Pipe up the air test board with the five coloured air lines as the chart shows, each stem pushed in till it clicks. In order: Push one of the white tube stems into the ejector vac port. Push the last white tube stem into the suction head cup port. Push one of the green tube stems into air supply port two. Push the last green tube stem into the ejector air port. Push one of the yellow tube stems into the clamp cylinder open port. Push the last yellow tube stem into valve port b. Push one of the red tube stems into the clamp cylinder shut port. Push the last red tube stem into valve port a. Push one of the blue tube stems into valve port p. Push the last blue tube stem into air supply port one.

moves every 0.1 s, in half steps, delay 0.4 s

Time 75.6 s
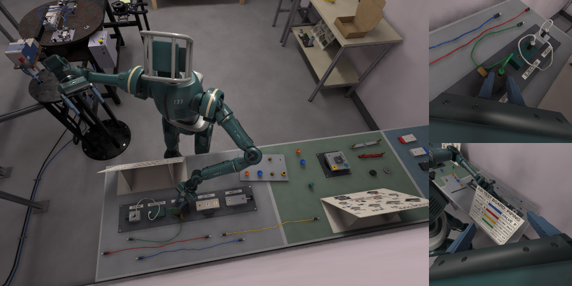C561 R367688392556558441449468420110e321715469 L456792313449571451430500571027e552729357

hold
hold
hold
L502476500
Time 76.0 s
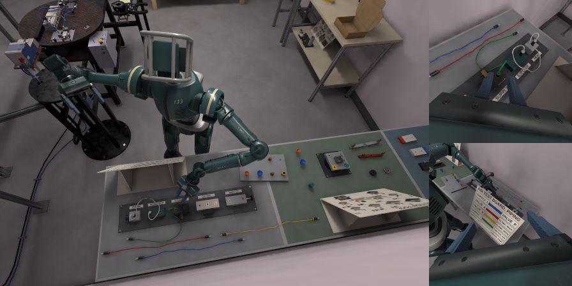C561 R367688393556558441449468420110e321715469 L458776316450571451430500571031e557721360

L504450500
L504442500
L504448502
L502448502
L504448500
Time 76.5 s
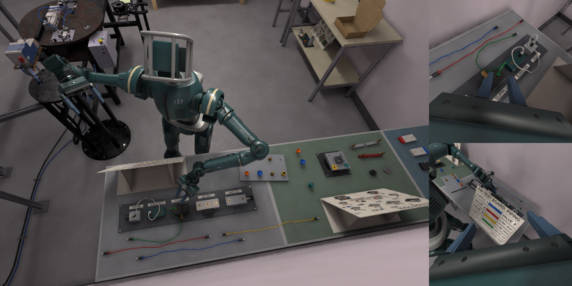C561 R367688392556558441449468420110e321715469 L458772316450571451430500571031e558718361

L504446500
L502448500
L502448500e505478506
L504448500500500502500e505476506
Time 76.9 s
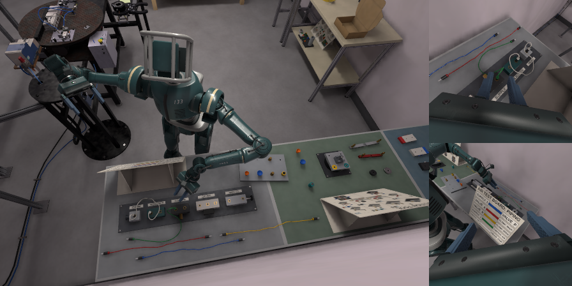C561 R367688392556558441449468420110e321715469 L459762316450571451430500571031e560716362

L504448502
L504450502
L502470500
L500490498
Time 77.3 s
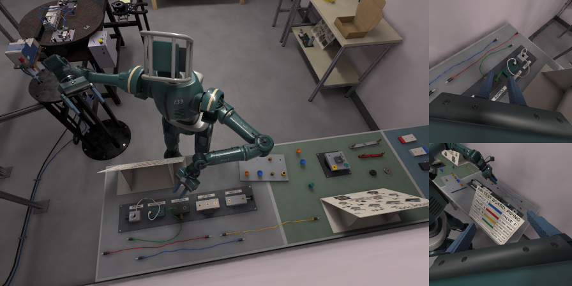C561 R367688392556558441449468420110e321715469 L460751316450571451430500571031e560712363

hold
L500500500
B500500499
B501497490
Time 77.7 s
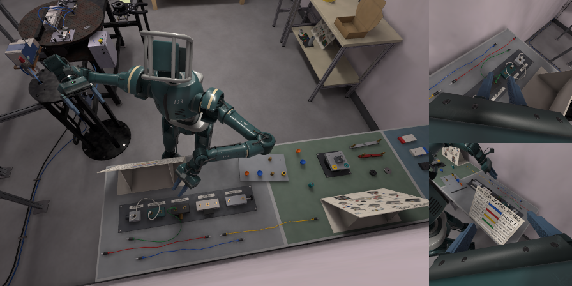C561 R367688393556558441449468420110e321715469 L461741316449571451430500571031e561709364

B503491473
B505485456
B506480444
B506479440
B505481443
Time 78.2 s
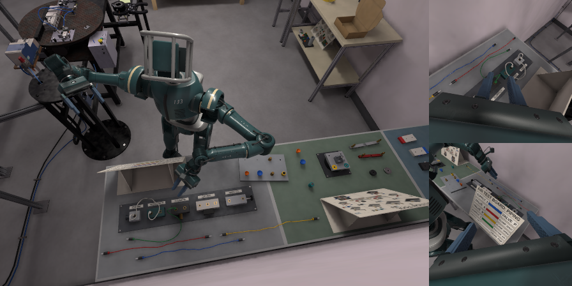C561 R365688394555558440448468421110e320715474 L458741316448571452432500573031e556709360

B504484453
B503490471
B502496488
hold
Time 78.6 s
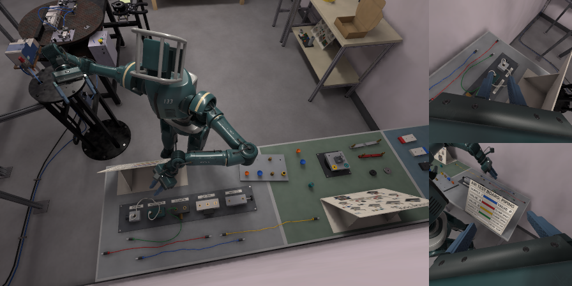C561 R348688411544558431435468431110e318715498 L426741318441571461445500583031e530709345

hold
hold
hold
hold
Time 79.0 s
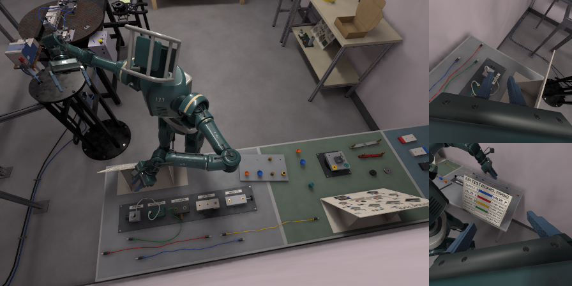C561 R341688420539558428430468436110e318715505 L412741321438571465451500587031e522709341

hold
hold
hold
L496502491515488505500
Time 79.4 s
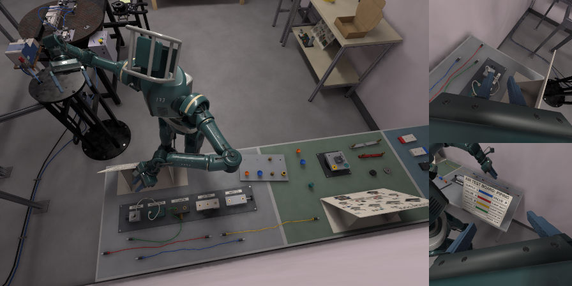C561 R342688420539558428430468436110e318715505 L413741321438571465451500587031e522709341

L494504479532478509504
L492506473539472513500
L489506472542468514500
L488508470544466513500
L488510470543466511505
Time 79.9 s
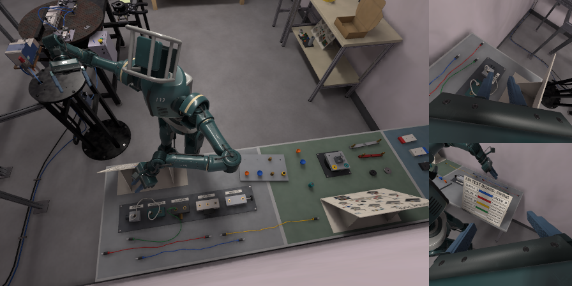C561 R342688420539558428430468436110e318715505 L412741319439573468444488582035e521709340

L490514469541466512500
L490516469541464512500
L490518469541462512500
L488522470541462512505
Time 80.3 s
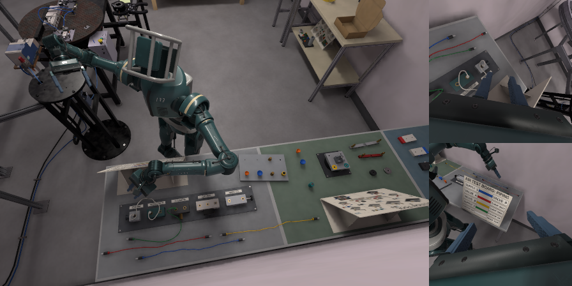C561 R342688420539558428430468436110e318715505 L409743313439576477428460557040e517710338

L488524470539462511500
L490524469539462511500e481506490
L489526468539460511500e482504492
L489528468539460511504e482506492
